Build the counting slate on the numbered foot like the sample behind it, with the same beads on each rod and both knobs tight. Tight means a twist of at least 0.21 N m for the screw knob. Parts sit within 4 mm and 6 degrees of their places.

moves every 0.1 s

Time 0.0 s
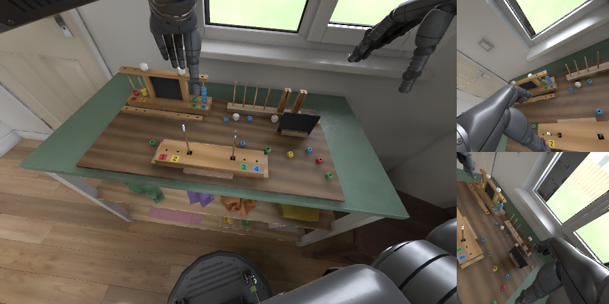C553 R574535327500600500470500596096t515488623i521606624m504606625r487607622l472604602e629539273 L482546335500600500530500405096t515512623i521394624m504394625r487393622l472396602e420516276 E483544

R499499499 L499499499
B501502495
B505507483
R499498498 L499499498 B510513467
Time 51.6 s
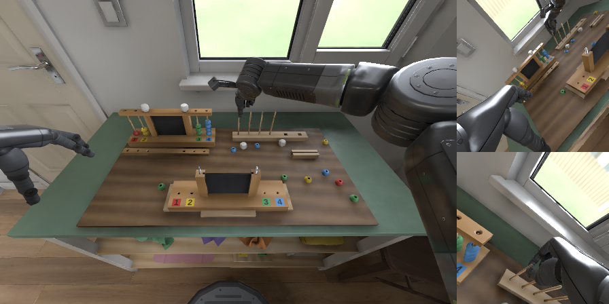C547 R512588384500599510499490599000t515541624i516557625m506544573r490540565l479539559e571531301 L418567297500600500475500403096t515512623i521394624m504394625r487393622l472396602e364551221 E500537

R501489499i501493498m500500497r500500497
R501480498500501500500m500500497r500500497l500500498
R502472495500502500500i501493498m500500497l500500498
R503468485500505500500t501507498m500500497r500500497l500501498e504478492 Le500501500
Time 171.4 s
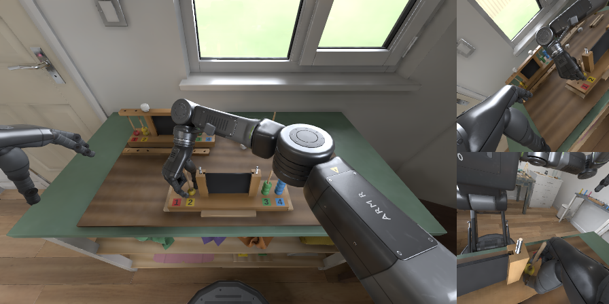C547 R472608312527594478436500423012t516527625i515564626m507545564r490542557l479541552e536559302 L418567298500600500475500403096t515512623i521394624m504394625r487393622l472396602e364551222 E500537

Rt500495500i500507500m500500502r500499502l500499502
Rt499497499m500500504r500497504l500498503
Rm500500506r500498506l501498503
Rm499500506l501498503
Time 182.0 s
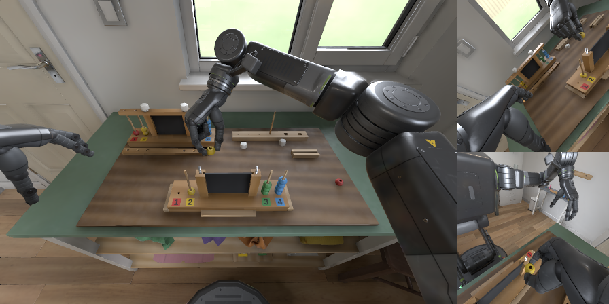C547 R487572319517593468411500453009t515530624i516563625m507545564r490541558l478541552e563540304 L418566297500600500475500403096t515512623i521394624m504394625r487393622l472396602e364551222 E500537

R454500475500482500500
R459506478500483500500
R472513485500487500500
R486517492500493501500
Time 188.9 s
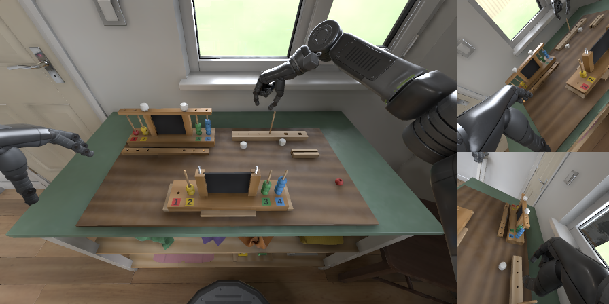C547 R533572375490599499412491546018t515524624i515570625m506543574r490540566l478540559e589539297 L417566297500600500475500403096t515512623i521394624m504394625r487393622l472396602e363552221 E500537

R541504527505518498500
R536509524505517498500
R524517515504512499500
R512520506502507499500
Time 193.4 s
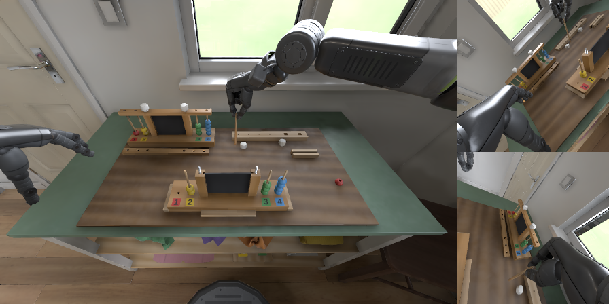C547 R505566348492599507423490563000t515538625i516554626m506545564r490542557l478542552e595523289 L417567298500600500475500403096t515512623i521394624m504394625r487393622l472396602e363552222 E500537

R456496460e479477500
R456498459e476477500
R457499460e472481502
R457500461e469480501
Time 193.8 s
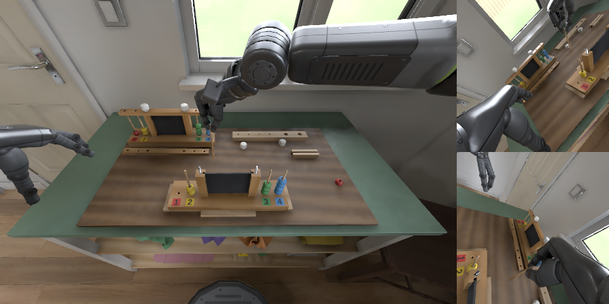C547 R487566333493599507423490563000t515538625i516554626m506545564r490542557l478542552e586514289 L418567298500600500475500403096t515512623i521394624m504394625r487393622l472396602e364551222 E500537

R457502461
R458505461
R458508461
R463512465e462490501
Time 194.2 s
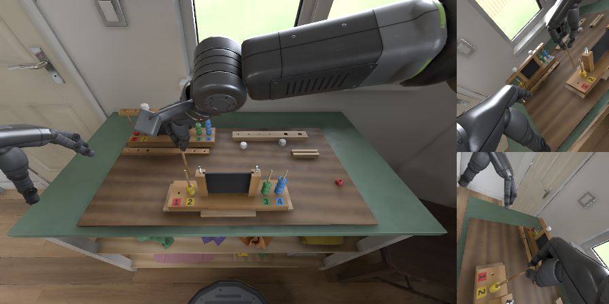C547 R470569318493599507423490563000t515538625i516554626m506545564r490542557l478542552e572508290 L418566298500600500475500403096t515512623i521394624m504394625r487393622l472396602e364551222 E500537

R471517473e467494501
R482520482e475499502
R492521491e485504504
R498516497
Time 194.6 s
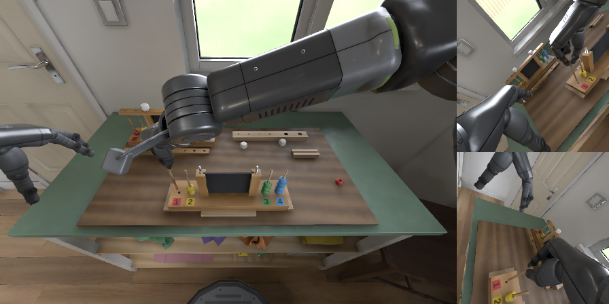C547 R463577312493599507423490563000t515538625i516554626m506545564r490542557l478542552e562507291 L418566297500600500475500403096t515512623i521394624m504394625r487393622l472396602e364551222 E500537

R501508499t503510497
hold
R501499499
hold
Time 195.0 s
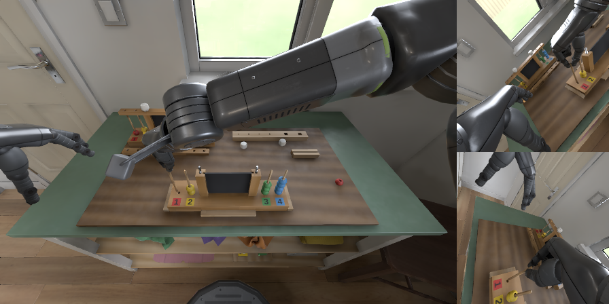C547 R463578312492599507423490563000t515538625i516554626m506545564r490542557l478542552e561508291 L418566297500600500475500403096t515512623i521394624m504394625r487393622l472396602e364551222 E500537

hold
R502501499
R503503499
R503504499
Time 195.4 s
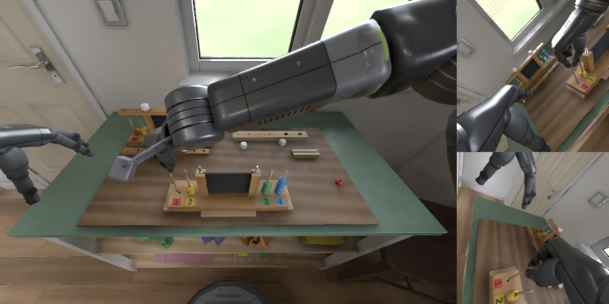C547 R463579312492599507423490563000t516538625i516554626m506545564r490542557l478542552e562508291 L418566297500600500475500403096t515512623i521394624m504394625r487393622l472396602e364551222 E500537

R502504500
R501504500
R500505499
R500506499
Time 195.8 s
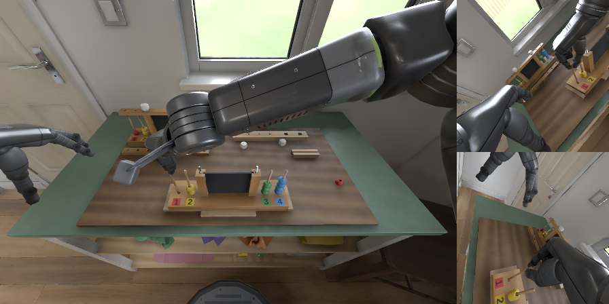C547 R463581312492599507423490563000t516538625i516554626m506545564r490542557l478542552e561509292 L418566297500600500475500403096t515512623i521394624m504394625r487393622l472396602e364551222 E500537

R500507500500500499500
R500508500
R501508500
R501505499
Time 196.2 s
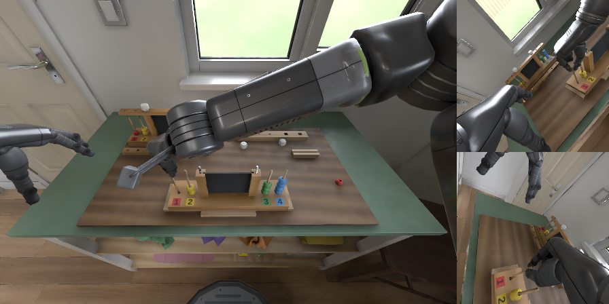C547 R463585312493600507423491563000t516538625i516554626m506545564r490542557l478542552e560511293 L418566297500600500475500403096t515512623i521394624m504394625r487393622l472396602e364551222 E500537

hold
hold
R501499499t501507498i501493498
Rt500502499i500498499
Rt500499500i500501500
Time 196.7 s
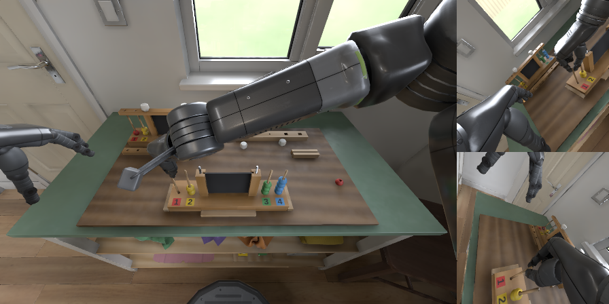C547 R463585312493600507423491563000t515538625i516554626m506545564r490542557l478542552e560511294 L418566297500600500475500403096t515512623i521394624m504394625r487393622l472396602e364551222 E500537

Rt500499500i500501500
Rt501498500i500502500
R501498499t501497500i500502500
Rt500495500i499506500m500500502r500500501l500499501
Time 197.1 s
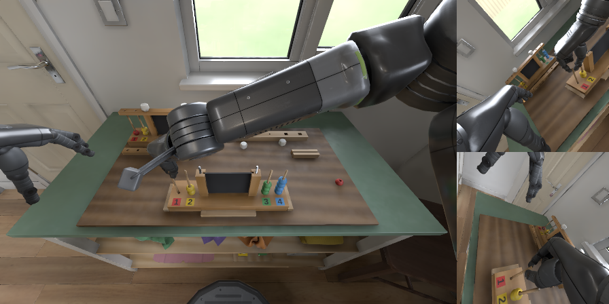C547 R463585312493600507423491563000t516535625i516556626m506545564r490542557l478542552e560511294 L418566297500600500475500403096t515512623i521394624m504394625r487393622l472396602e364551222 E500537

Rt500491499i499510499m500498504r500499502l500498504
Rt499488499i499513499m500498505r500498506l500499503
Rt499491499m500499504r500499505l501499505
Rm500499504l501499504
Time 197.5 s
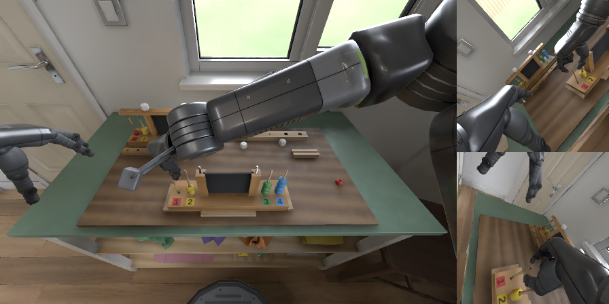C547 R463585312493600507423491563014t515526624i515567625m507543569r490540561l478540555e560511293 L418566297500600500475500403096t515512623i521394624m504394625r487393622l472396602e364551222 E500537

Rt500499500m500500502r500500503
Rm500500502
Rm500500502l500500501
Rm500500502r500500501
R501498499m500501502
R501496499
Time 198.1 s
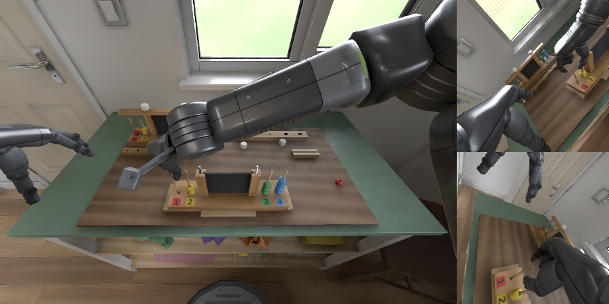C547 R463585312493600507423491563019t515523624i515571625m507542573r490540565l479539559e560511293 L418566297500600500475500403096t515512623i521394624m504394625r487393622l472396602e364551222 E500537

R501487499
R503477500e504488492
R513468501498500501500e518486490
R527465503496500502500e534491490
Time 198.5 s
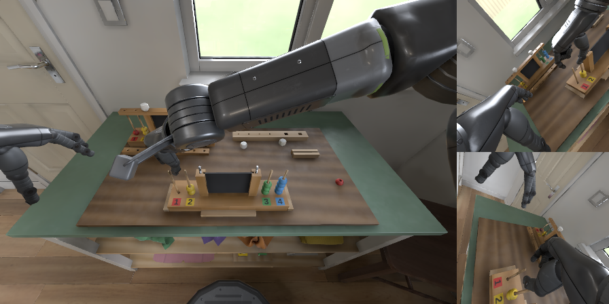C547 R465577312493600506423491563019t515523624i515571625m507543574r490540565l479539560e564508291 L418566297500600500475500403096t515512623i521394624m504394625r487393622l472396602e364551222 E500537

R543473504495500503500e550500491
R555484506494500503500e559510491
R561494506493499503500e562517489
R562500507493499503500e561522486
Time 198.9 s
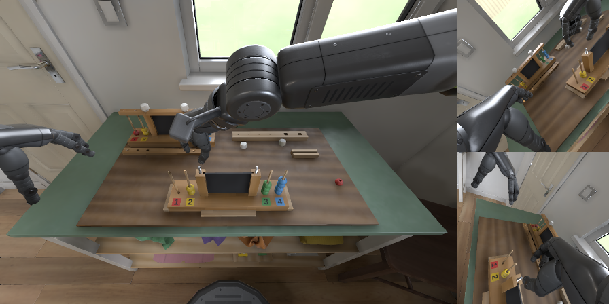C547 R484570314489599498423492564019t515523624i515571625m507543574r490540565l479539560e585510287 L418566298500600500475500403096t515512623i521394624m504394625r487393622l472396602e364551222 E500537

R561504506494500502500
R561506506494500502500
R561508506494500502500
R561509507494499503500e548533474
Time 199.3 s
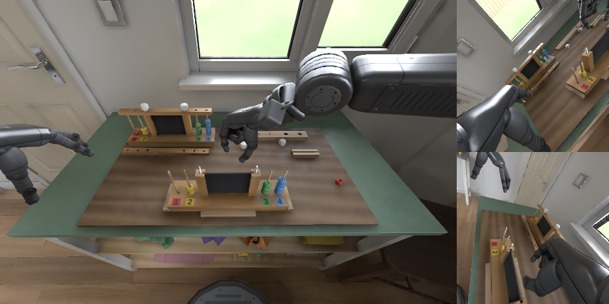C547 R504572316485599491424495564019t515523624i515571625m507543574r490540565l479539560e608522279 L418566297500600500475500403096t515512623i521394624m504394625r487393622l472396602e363551222 E500537

R561511507494499503500e541530472
R561512507494499502500e535529472
R560514506494500502500e530528472
R559514506494500502500e527527472
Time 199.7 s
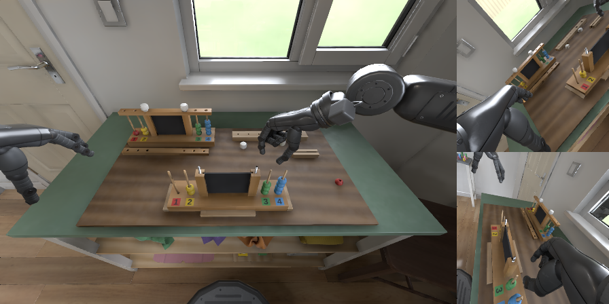C547 R531577319481597482423497564019t515523624i515571625m507543574r490540565l479539560e623534268 L417566297500600500475500403096t515512623i521394624m504394625r487393622l472396602e363552222 E500537

R559515506494500503500e522523473
R559516507494499503500e517520476
R559518506495499502500e514517478
R558519506496499501500e511516481
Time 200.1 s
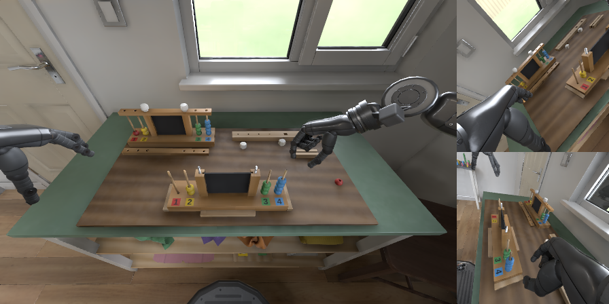C547 R554584322477594474423499564019t515523624i515571625m507543574r490540565l479539560e630542258 L417566298500600500475500403096t515512623i521394624m504394625r487393622l472396602e363552222 E500537

R558519506e509513483
R557520506e507511485
R556523505e506509486
R554525505
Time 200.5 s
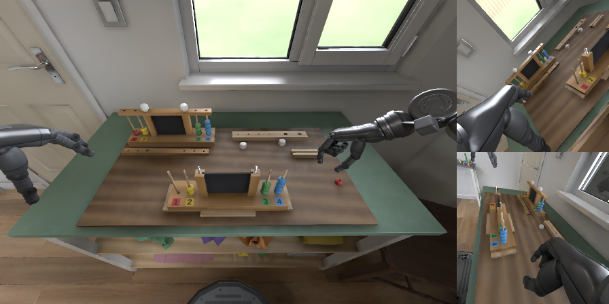C546 R576592324477593472423500564019t515523624i515571625m507543574r490540565l479539560e633547251 L417566298500600500475500403096t515512623i521394624m504394625r487393622l472396602e363552222 E500537

R549528505
R542529504
R528529503
R514525501
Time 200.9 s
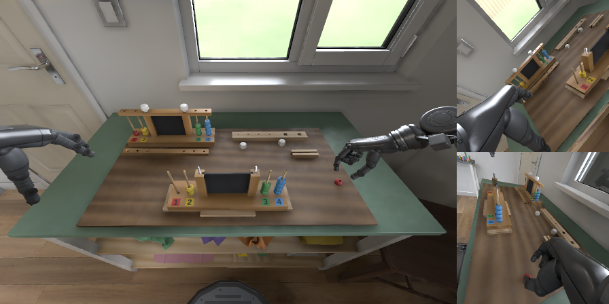C546 R593604326477593472423500564019t515523624i515571625m507543574r490540565l479539560e634551250 L417567298500600500475500403096t515512623i521394624m504394625r487393622l472396602e363552222 E500537

R504515500
R500505500
R499500500
hold
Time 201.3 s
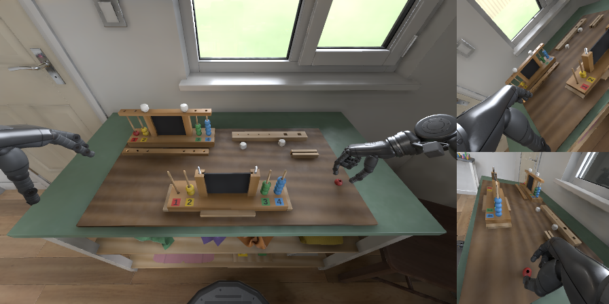C546 R594608326477593472423500563019t515523624i515571625m507543574r490540565l479539560e634552251 L417567298500600500475500403096t515512623i521394624m504394625r487393622l472396602e363552222 E500537

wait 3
R499498500
R498499500
hold
hold
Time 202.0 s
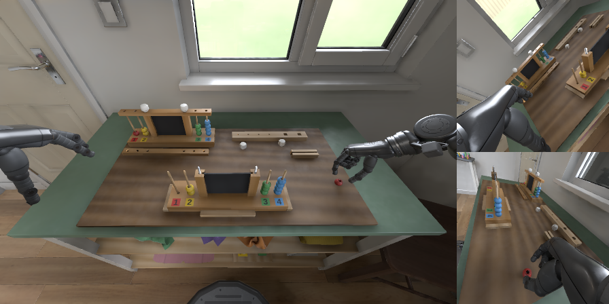C546 R594608326477593472423500563019t515523624i515571625m507543574r490540565l479539560e634552251 L417567298500600500475500403096t515512623i521394624m504394625r487393622l472396602e363552222 E500537

hold
R500507499
R500514499
R500517500
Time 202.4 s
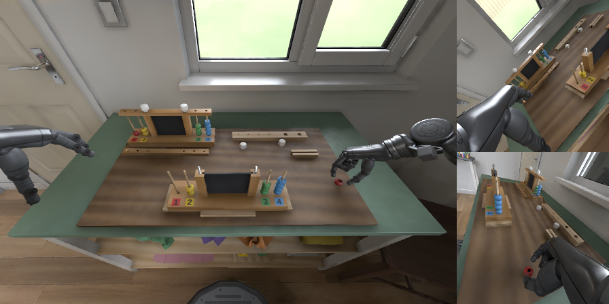C546 R594612326477593472423500563019t515523624i515571625m507543574r490540565l479539560e634553251 L417567298500600500475500403096t515512623i521394624m504394625r487393622l472396602e363552222 E500537

R500514500
R500509500
R500505499
hold
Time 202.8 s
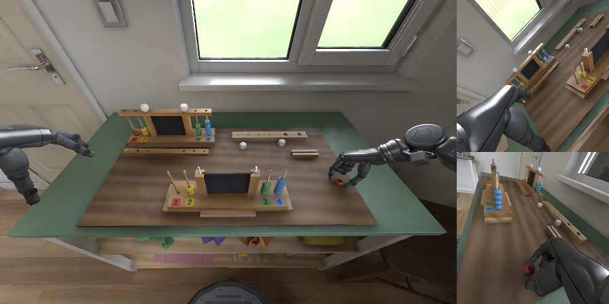C546 R594616326477593472423500563019t515523624i515571625m507543574r490540565l479539560e633554252 L417567298500600500475500403096t515512623i521394624m504394625r487393622l472396602e363552222 E500537

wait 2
Rt500504500i500495500
hold
R500499500t500504500i500495500
Rt500504500i500495500
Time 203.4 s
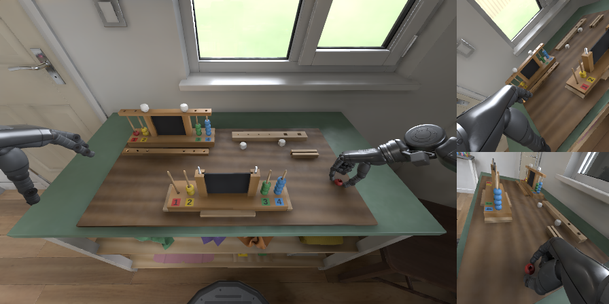C546 R594615326477593472423500563013t515527624i515566625m507543574r490540565l479539560e633554252 L417567298500600500475500403096t515512623i521394624m504394625r487393622l472396602e363552222 E500537

Ri500495500
Rt500503500i500495500
Ri500496499
Rt500507498i501493497m500500497r500500498l500500498
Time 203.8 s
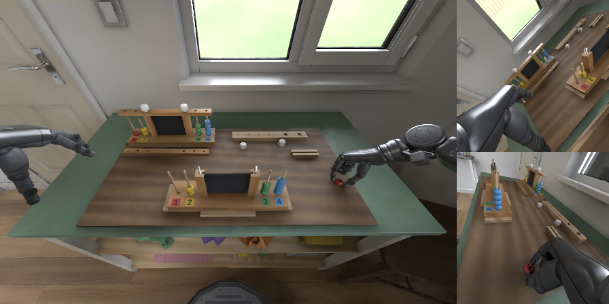C546 R594615326477593472423500563011t515528624i515564626m507543574r490540565l479539560e633554252 L417567298500600500475500403096t515512623i521394624m504394625r487393622l472396602e363552222 E500537

R500494499r500500497l501500497
R500485499t501509498i501493498m500500497e501493498
R494474499500497500500m500500497r500500497l501501497
R485466498500493500500m500500497r500500497
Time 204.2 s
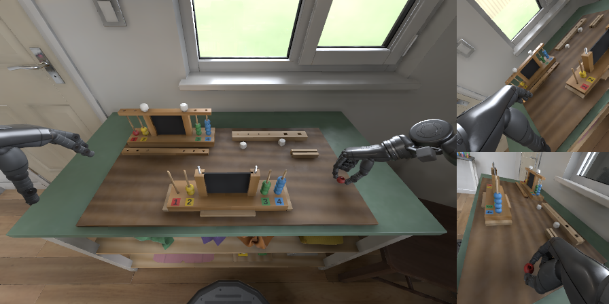C547 R593610326478593472422500563009t515530624i515563625m507544570r491540562l479539556e633552251 L417566297500600500475500403096t515512623i521394624m504394625r487393622l472396602e363552222 E500537

R473462498500489500500m500500497l500500498
R463462497500488500500i501492498m500500497r500500497l500500498
R455464496500487500500
R451468495499486500500m500500497r499501498l500501498e489487522
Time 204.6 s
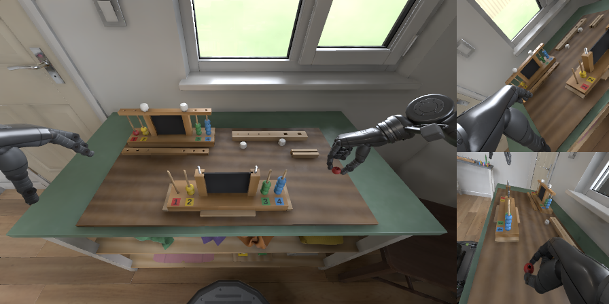C547 R580596325482594469413500550009t515530624i515563625m507544567r491540559l479540554e632548256 L417566297500600500475500403096t515512623i521394624m504394625r487393622l472396602e363552222 E500537

R448471494499486500500e487486524
R447474494500486500500e484485527
R447476494500486501500t500507498m500501499r500502499l500501499e482488528
R446477494500486501500e479486529
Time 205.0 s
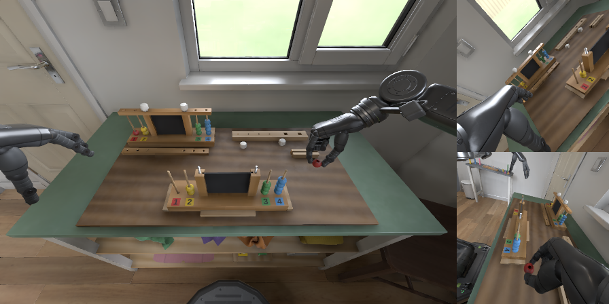C547 R560585322489593466405500532009t515530624i515563625m507544564r490541558l478541552e626543266 L417566297500600500475500403096t515512623i521394624m504394625r487393622l472396602e363551222 E500537

R445479494500487501500
R444479494500487500500
R445482494500487500500
R445482494500487500500e465487532
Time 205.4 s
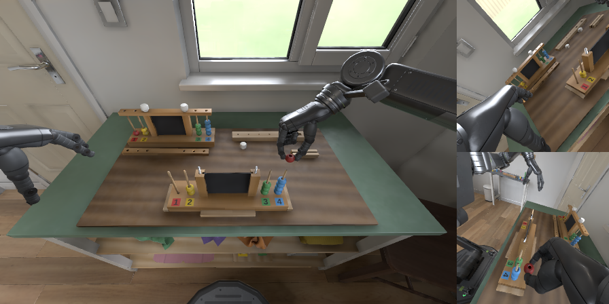C546 R541578320495593465401501516009t515529624i515562625m507545564r490542557l478541552e615538279 L417567298500600500475500403096t515512623i521394624m504394625r487393622l472396602e363552222 E500537

R445484494500486501500e462486530
R444484493500486501500e458486529
R444485493500487501500
R444487493500487500500
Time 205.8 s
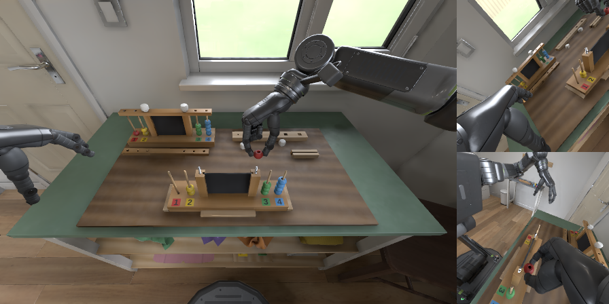C547 R516572318502593464400500495009t515529624i515562625m507545564r490543557l478541552e599533291 L417567298500600500475500403096t515512623i521394624m504394625r487393622l472396602e363552222 E500537

R443488493500487500500
R443490493500486500500
R444492493500486501500
R444494493501487501500
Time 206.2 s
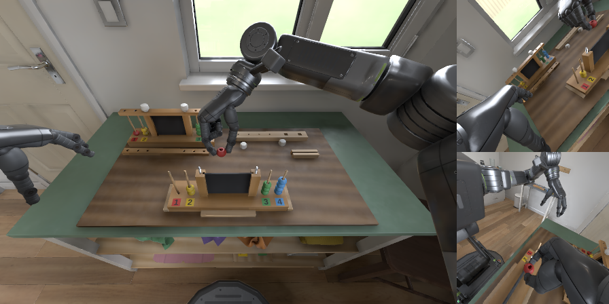C547 R493568315509593465403500476009t515529624i515562625m507545564r490543557l478541552e576532300 L418567298500600500475500403096t515512623i521394624m504394625r487393622l472396602e364552222 E500537

R444496493501487501500
R443500492500487500500
R447508492500487500500e432515502
R455517493500488500500
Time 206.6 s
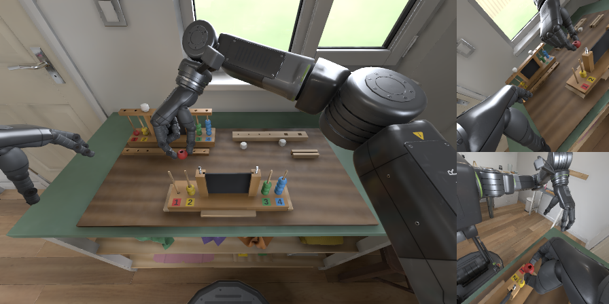C547 R474568313515593467408500461009t515529624i515562625m507545564r490543557l478541552e550535303 L418567297500600500475500403096t515512623i521394624m504394625r487393622l472396602e364552222 E500537

R469523496500490501500
R484523498501494501500
R496518498501497501500
hold
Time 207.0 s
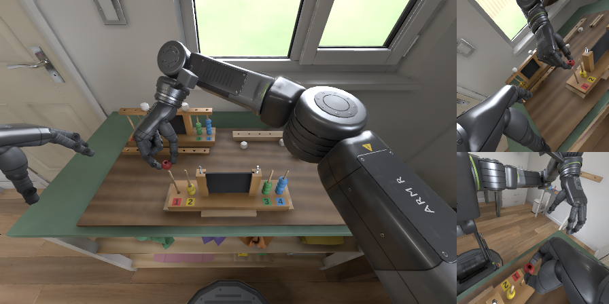C547 R463576312518593469413500450009t515529624i515562625m507545564r490543557l478541552e539541302 L418566297500600500475500403096t515512623i521394624m504394625r487393622l472396602e364551222 E500537

R501502499
hold
hold
hold
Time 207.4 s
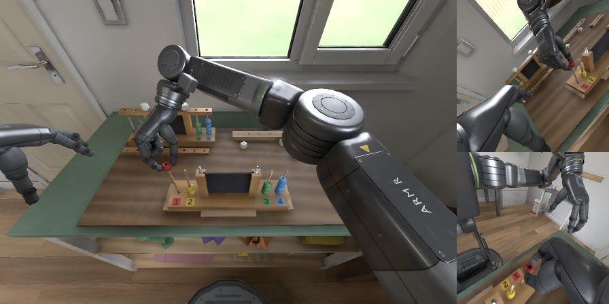C547 R462578312518593469414500449009t515529624i515562625m507545564r490543557l478541552e538542302 L418566297500600500475500403096t515512623i521394624m504394625r487393622l472396602e364551222 E500537

hold
R503498499
R503498498
hold
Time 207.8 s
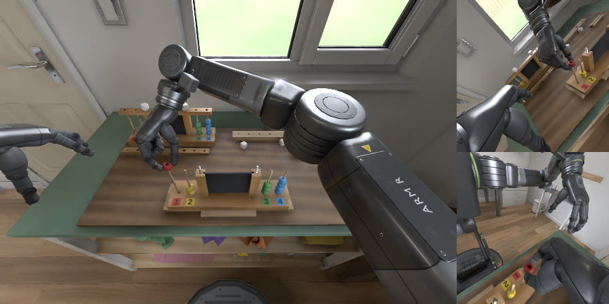C547 R463577312518593469414500449009t515529624i515562625m507545564r490543557l478541552e539542302 L418566297500600500475500403096t515512623i521394624m504394625r487393622l472396602e364551222 E500537

hold
R501499499
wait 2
R500501499499500501500
R500504499499500502500
R500507499
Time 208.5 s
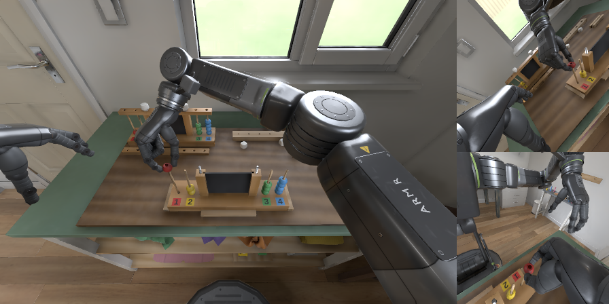C547 R463579312516593468414498450009t515529624i515562625m507545564r490543557l478541552e539543302 L418566297500600500475500403096t515512623i521394624m504394625r487393622l472396602e364551222 E500537

R501509499
R501513500
R501518500e500508500
R501524500e500511500
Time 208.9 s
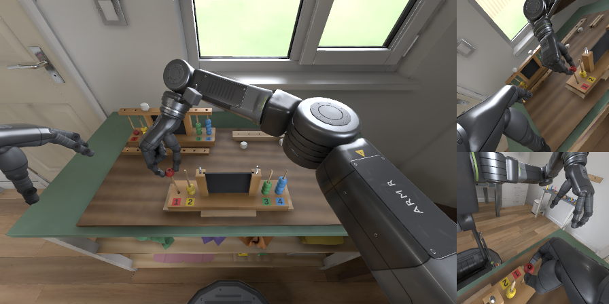C547 R462585312516593468414498450009t515529624i515562625m507545564r490543557l478541552e540546303 L418566297500600500475500403096t515512623i521394624m504394625r487393622l472396602e364551222 E500537

R502529500e500515501
R502532500e500518501
R501533500e499518500
R501532499e498517500
